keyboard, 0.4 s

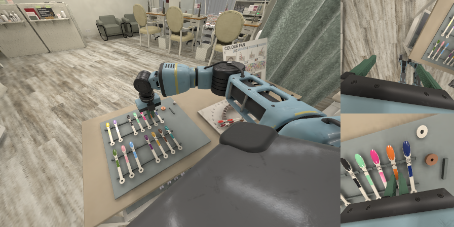R -104 459 410, 2 100 0, 87 -1 50, 9. L -403 185 -25, 0 100 0, 79 0 61, 110. Base. Head -37 47. Camera 486, 0 73 68, 100 0 0

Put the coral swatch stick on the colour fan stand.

R> d5 r32 q2 x9
